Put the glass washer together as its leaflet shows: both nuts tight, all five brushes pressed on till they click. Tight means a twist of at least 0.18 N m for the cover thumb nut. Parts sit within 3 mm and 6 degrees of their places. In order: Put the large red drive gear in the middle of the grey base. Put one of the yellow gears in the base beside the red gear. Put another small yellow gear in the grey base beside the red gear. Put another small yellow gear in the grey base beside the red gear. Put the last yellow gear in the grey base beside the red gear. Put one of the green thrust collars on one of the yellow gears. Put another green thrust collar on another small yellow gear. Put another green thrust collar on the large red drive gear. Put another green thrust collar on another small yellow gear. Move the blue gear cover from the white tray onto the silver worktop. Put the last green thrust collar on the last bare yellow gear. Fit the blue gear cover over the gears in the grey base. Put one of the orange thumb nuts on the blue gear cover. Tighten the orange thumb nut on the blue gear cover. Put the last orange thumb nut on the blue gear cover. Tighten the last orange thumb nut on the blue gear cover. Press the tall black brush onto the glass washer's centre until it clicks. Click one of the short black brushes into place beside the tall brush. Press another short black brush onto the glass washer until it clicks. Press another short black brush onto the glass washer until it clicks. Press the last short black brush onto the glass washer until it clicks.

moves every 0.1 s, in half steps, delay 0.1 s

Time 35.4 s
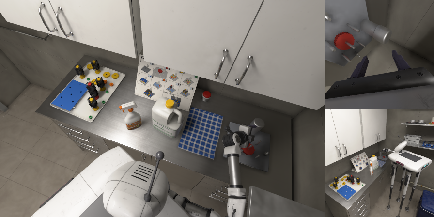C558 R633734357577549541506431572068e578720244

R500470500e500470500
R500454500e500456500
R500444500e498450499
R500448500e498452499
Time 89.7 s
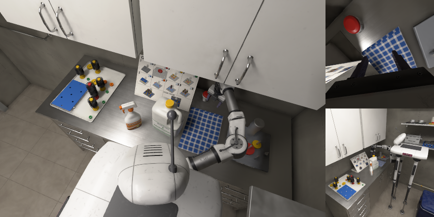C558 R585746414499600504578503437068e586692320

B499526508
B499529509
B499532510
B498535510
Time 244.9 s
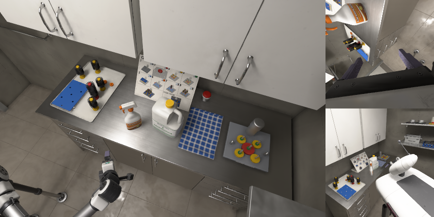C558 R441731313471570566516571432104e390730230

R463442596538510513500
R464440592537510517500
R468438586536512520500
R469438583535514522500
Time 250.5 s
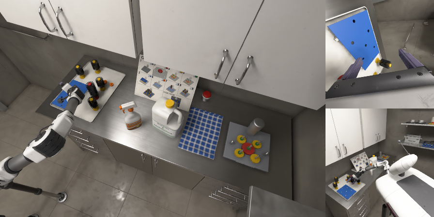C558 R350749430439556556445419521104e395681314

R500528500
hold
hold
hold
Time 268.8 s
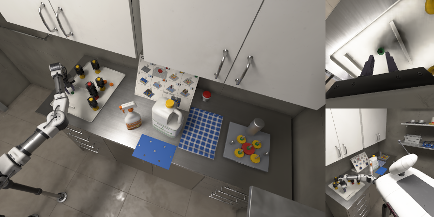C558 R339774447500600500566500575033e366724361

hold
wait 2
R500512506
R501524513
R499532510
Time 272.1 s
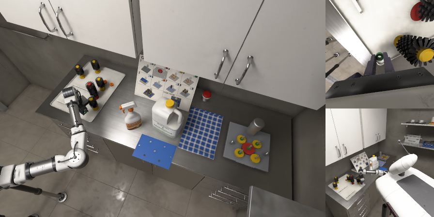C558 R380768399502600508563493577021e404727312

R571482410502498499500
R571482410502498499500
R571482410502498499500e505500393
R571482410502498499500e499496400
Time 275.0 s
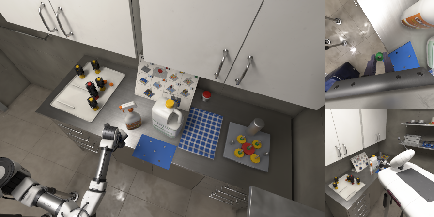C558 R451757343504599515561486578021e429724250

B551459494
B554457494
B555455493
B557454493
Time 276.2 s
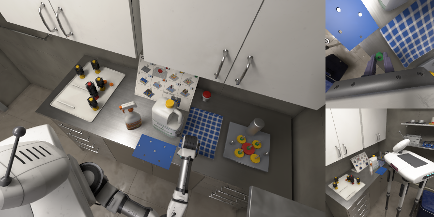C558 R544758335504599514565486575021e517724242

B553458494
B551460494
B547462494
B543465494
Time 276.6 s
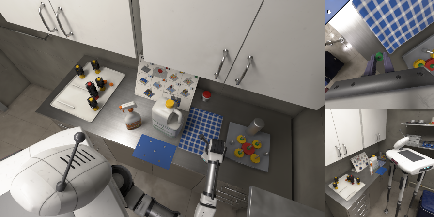C558 R574758331505599514566486573021e544724239

B539469495
B536472496
B532475496
B527479497
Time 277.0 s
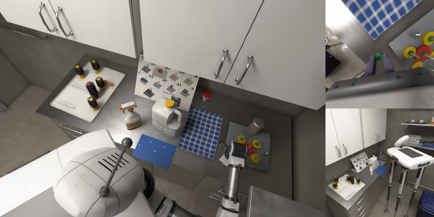C558 R596758327505599514568486572021e565724236

B521483497
B516487498
B511491498
B506496499
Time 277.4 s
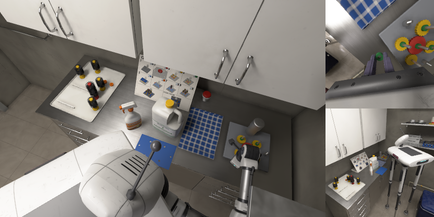C558 R608758325505599514568486572021e577724234

hold
hold
hold
hold
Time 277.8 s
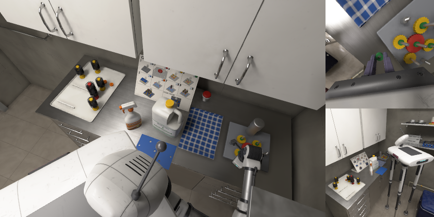C558 R610757325505599514568486572021e579724234

R504500501
R523500506498502501500
R549500512495504503500
R576500519493504504500
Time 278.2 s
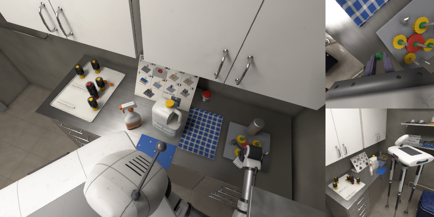C558 R612757326505599514569487572021e580724235

R591500523491506504500
R601500524489506503500
R603500525489506503500
R599500524489506503500e524468592
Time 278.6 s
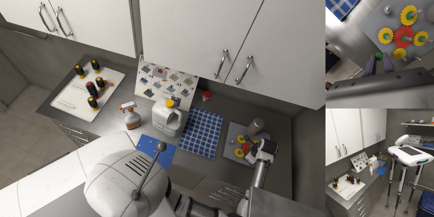C558 R629757330502600507572493569021e585721248

R587500522491506502500e521466589
R562504515494504500500
R537508508496502499500
R516512502498502499500
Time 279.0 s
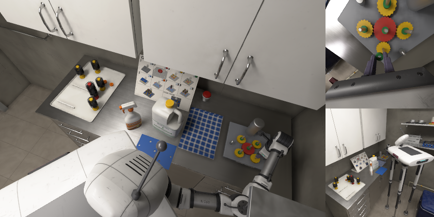C558 R647757335500600501574500567021e589715266

hold
hold
hold
hold
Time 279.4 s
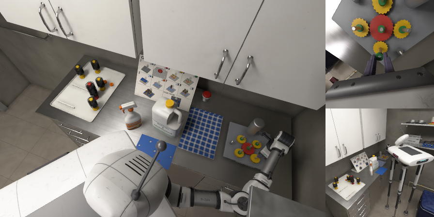C558 R648758335500600500575500566021e590715268

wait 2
R504508501
R508516502
R506524502
R502528501
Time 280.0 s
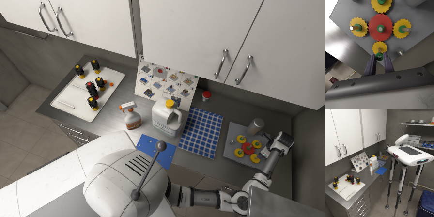C558 R649760335500600500575500566021e590716268

R500542500
R500556500
R500554500
R500540500
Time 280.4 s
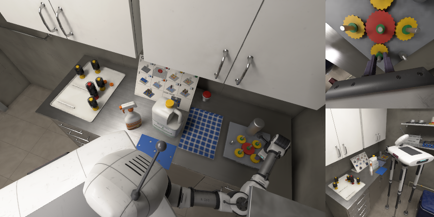C558 R649769335500600500575500566021e590721268

R500522500
hold
hold
hold
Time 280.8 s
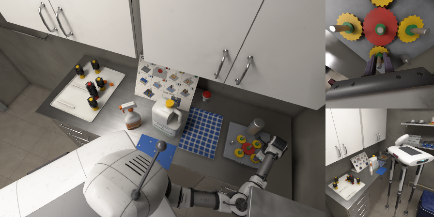C558 R649774335500600500575500566021e590724267

R500498500498500499510
hold
hold
hold
hold
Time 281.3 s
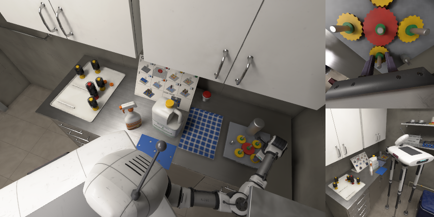C558 R649773335500600499575500566031e590724268

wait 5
R505486495502498499491e500488494
R511474489502494499500e500478492
R527470470505486497500
R542480456505476495500
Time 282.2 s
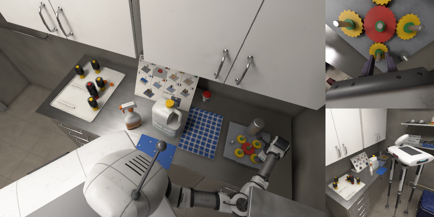C558 R651770333501600501573499568031e590721267

R543484450508470492500
R532490451509468490500
R518494457510466488500
R506496464510466486500
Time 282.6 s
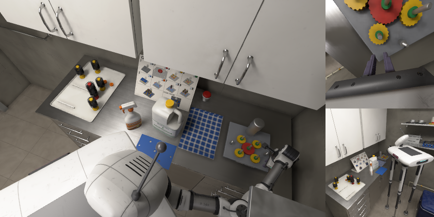C558 R659767324505600507557491582022e589721261

R494498469508466486500
R489500474508466486500e480512438
R484500477508466486500e476510437
R479502478510466486500
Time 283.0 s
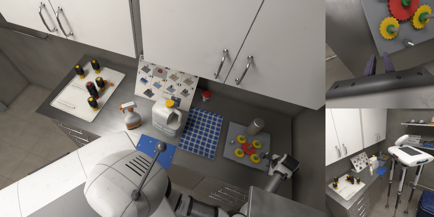C558 R658767318512598514537482591022e585724249

R477504479510468488500
R480502482508470488500
R483500485505476489500
R489500489504482493500
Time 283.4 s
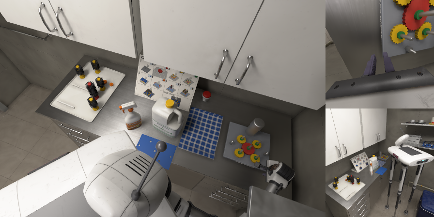C558 R653767314517595524511474596022e580728237

R493500494503490497500
hold
hold
hold
B499502500
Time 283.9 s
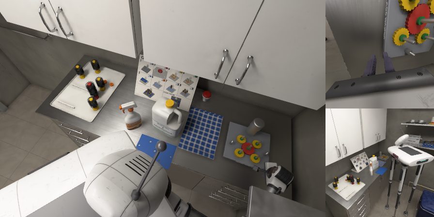C558 R652767313518595527505472596022e578730234

B496506500
B492512500
B487518500
B483525500
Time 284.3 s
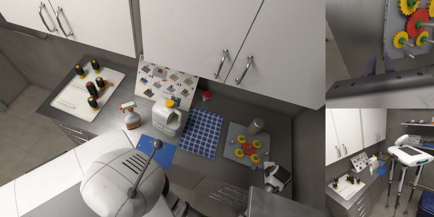C558 R649768314518595527505472596022e576730235

B479530500
B477535500
B474539500
B472542500
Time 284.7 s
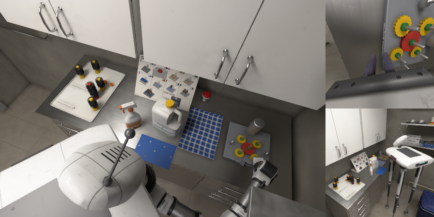C558 R635767320518595527505472596022e563730240

B470543500
B470544500
B470544500
B471543500
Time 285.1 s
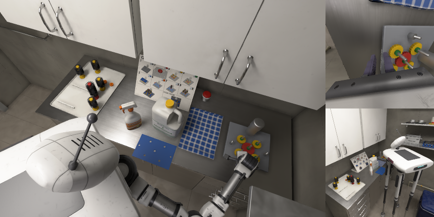C558 R615767327518595527505472596022e543730248

B473541500
B475538500
R500502500 B478533500
B481528500
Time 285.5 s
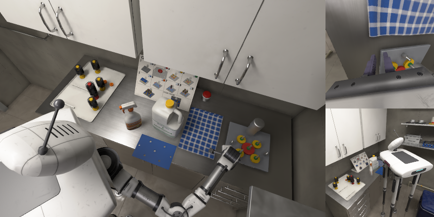C558 R596767335518595527505472596022e525730255

B484523500
B488517500
B493511500
B496504500
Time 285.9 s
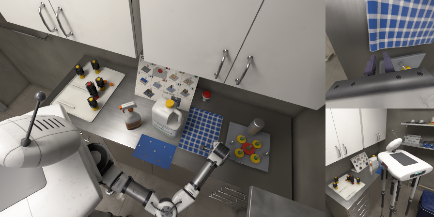C558 R586767339518595527505472596022e513730259

B492500500
B482496500
B468494500
B456492501
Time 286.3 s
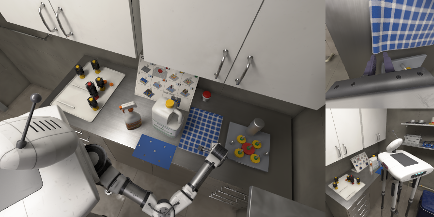C558 R584768337518595527505472596022e510730258

B446490501
B438489501
B433488500
B432487500
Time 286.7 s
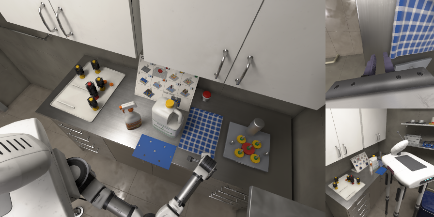C558 R569768323518595527505472596022e496730243

B433487500
B437488501
B443490501
B452491501
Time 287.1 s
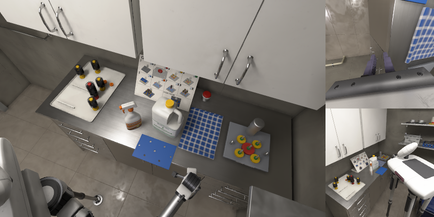C558 R547767301518595527504472596022e476730224

B463493500
B475495500
B488498500
hold
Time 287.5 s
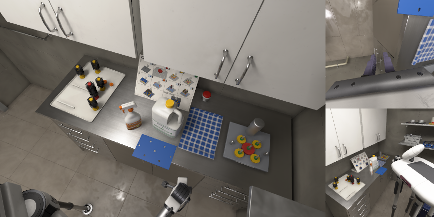C558 R537767291518595527504472596022e464730212

hold
hold
hold
hold
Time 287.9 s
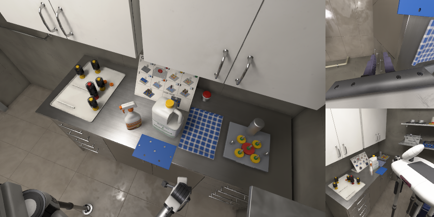C558 R537768291518595527504472596022e464730212

hold
hold
R506506493494498492500
R514512487488494484500
R521516483481492478500
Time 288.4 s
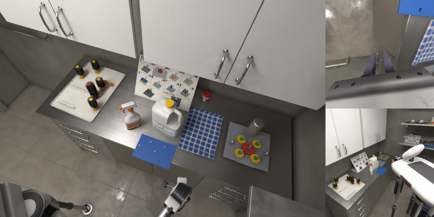C558 R537768291519595526503473596022e464730212

R526518480476490473500
R526518480475488470500
R526516480475488470500e498486493
R524512482475486470500
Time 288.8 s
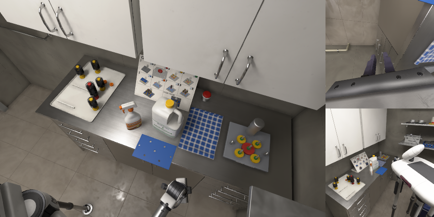C558 R542771287535593514493488599022e463729210

R523510486475486470500
R520508489475484470500
R519504493475484470500
R516500494477482471500
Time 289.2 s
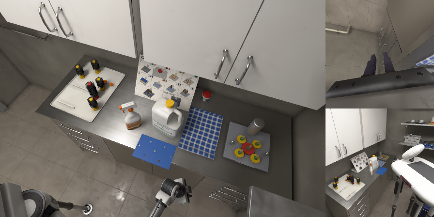C558 R547774284553585503482508598022e462726209

R515496498477480471500e494488490
R512496501477480471500e496488493
R509494507479480471500e497490495
R504494509478478473500e496494493
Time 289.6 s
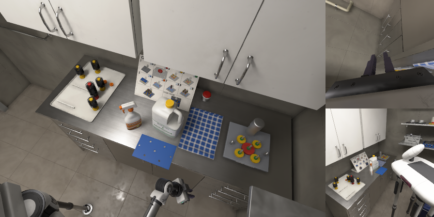C558 R550773283569572498473528592022e462724207

R501492513478478473500e496494493
R498492516478476473500e497494495
R495490519478476473500
R490492522480476476500
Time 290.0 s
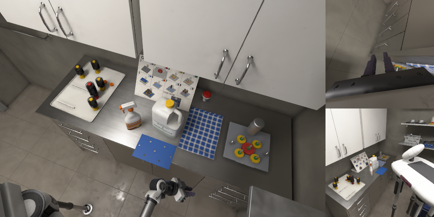C558 R550772285580560500467544583022e461723206

R487490525480476476500
R484490529480474476500
R479490530480474476500
R474492532482472476500
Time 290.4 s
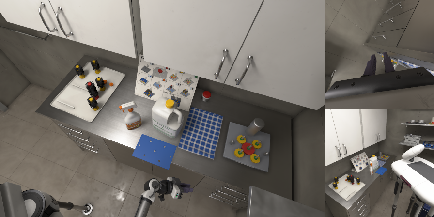C558 R548770291590543508463564567022e460723205

R469492535482472476500
R464494538482472476500
R460494539482472476500e497492495
R456496540482470476500
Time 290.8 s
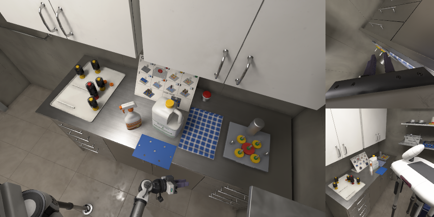C558 R542769297593531520463576553022e459723203

R452496538482470476500
R445498541484470477500e495500495
R441498542483470479500
R437498540483470479500
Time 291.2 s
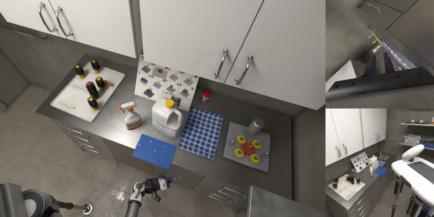C558 R531768305591518538468589533022e458722202

R433500539486470477500
R427502540486468477500e493504490
R421502538486468477500e495498495
R417502535486468477500
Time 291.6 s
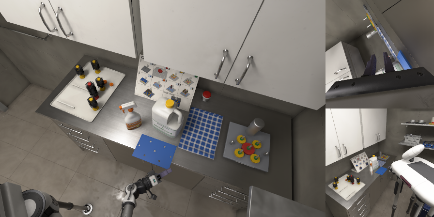C558 R518768313583510555477596517022e457723201

R414504534487468480500
R410502533487468480500
R411502529489468480500e499494496
R427504523490474483500
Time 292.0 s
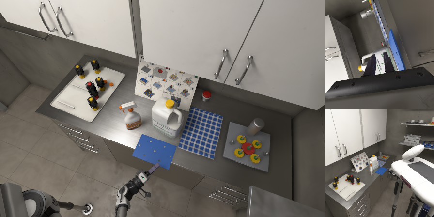C558 R500769320570504572490599504022e456722199

R447502518493480488500
R470500510
R489500503499496498500
hold
